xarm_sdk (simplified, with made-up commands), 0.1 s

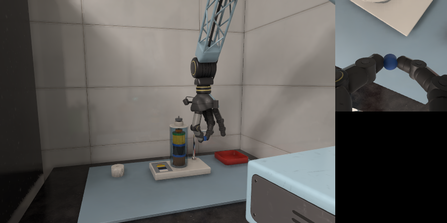R 740 -41 193, 2 -4 -100, 40 -92 5, 16, tips 0 -22 176, 30 95 176, 0 17 178, -30 95 176. Camera -33 414 415, 93 -35 -13, -36 -93 -1
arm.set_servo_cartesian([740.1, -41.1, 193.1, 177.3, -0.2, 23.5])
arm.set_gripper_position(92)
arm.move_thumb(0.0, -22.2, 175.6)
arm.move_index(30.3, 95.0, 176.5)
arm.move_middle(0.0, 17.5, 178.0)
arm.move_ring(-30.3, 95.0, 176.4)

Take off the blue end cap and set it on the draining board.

arm.set_servo_cartesian([728.8, -42.9, 163.9, 176.8, 0.0, 10.0])
arm.set_gripper_position(5)
arm.move_thumb(0.0, -14.5, 173.2)
arm.move_index(30.3, 94.9, 176.6)
arm.move_middle(0.0, 5.4, 174.0)
arm.move_ring(-30.3, 94.9, 176.6)
